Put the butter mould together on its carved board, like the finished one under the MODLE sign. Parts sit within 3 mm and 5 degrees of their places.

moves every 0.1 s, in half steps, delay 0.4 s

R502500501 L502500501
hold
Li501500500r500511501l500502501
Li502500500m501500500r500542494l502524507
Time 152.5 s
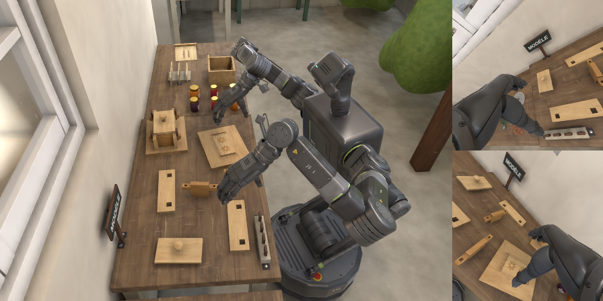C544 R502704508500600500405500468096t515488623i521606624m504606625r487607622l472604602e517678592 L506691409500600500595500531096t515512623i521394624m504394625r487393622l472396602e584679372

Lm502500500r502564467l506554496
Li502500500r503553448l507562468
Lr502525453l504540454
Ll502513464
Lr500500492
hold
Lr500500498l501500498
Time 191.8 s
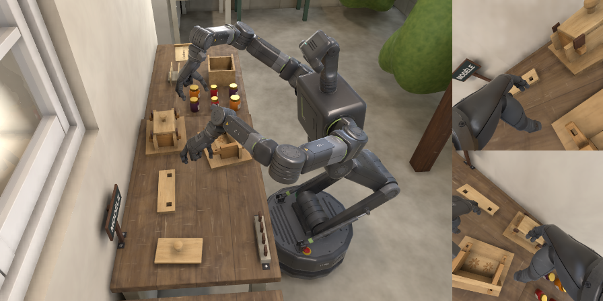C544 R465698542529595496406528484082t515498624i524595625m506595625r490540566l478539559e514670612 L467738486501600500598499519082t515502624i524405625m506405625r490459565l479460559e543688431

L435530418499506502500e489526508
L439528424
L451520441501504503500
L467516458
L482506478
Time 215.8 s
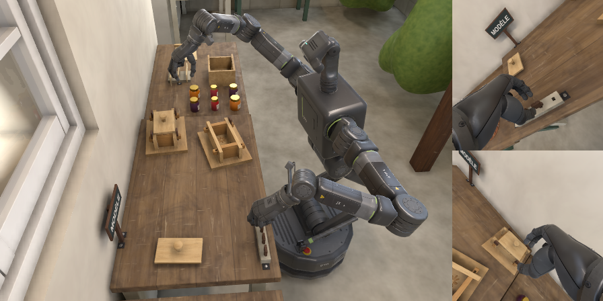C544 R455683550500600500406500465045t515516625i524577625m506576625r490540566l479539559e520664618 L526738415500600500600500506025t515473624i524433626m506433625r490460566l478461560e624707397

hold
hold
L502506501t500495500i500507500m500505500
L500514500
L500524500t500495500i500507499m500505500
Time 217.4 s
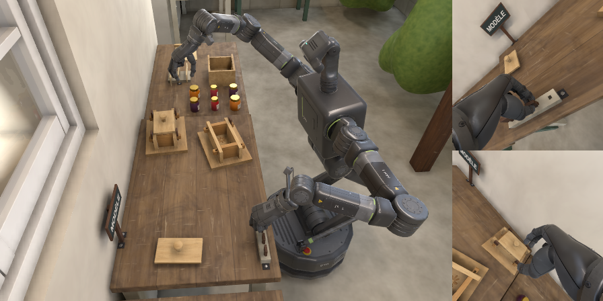C544 R455683550500600500406500465045t515516625i524577625m506576625r490540566l479539559e520664618 L526745415500600500600500506006t515466625i524446627m507445626r490460566l478461560e625708397

L501480503i498511496r500500497l500500498
L500462504t501485495r500500497l500500498
L497444512
L490436526r500499497l500499498
L478440556500498500500
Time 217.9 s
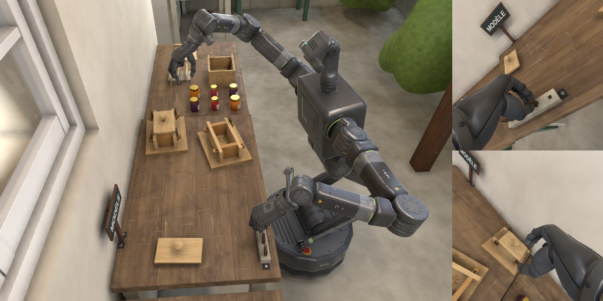C544 R455683550500600500406500465045t515516625i524577625m506576625r490540566l479539559e520664618 L526745415500600500600500506003t515463624i524446626m507444625r490460562l479460556e625708397

L466450584500494500500e424468492
Re502494501 L460464598498494499500t502484495r500499498l500499498e411460495
Re503496499 L457476604500494500500e403456502
L458486606500494500500e397458511
L459488604500494500500r499499499e393458520
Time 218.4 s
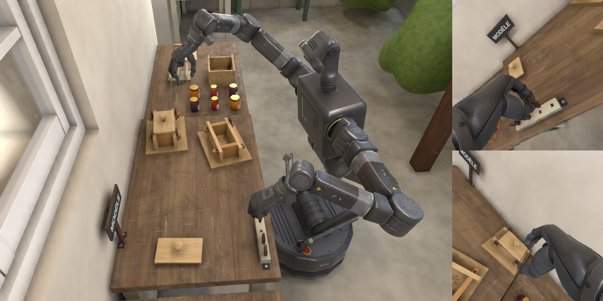C544 R455683550500600500406500465045t515516625i524577625m506576625r490540566l479539559e520664618 L524733419500600500600500507003t515463624i525447626m507444626r490459559l479460553e619705396

L458488606500494500500e392458526
L458488606502494501500e393454538
L458490606
L457490604500496500500
L459492604500494500500
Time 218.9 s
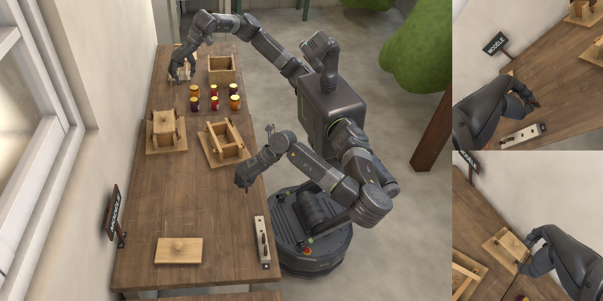C544 R455683550500600500406500465045t515516625i524577625m506576625r490540566l479539559e521664618 L512726448500600500599500512003t515463625i525447626m507444626r490458556l478458551e593695398

L459490604500494500500
L459490604502494501500e415464581
L459490604502494501500
L459488604499494502500
L459488604499494502500
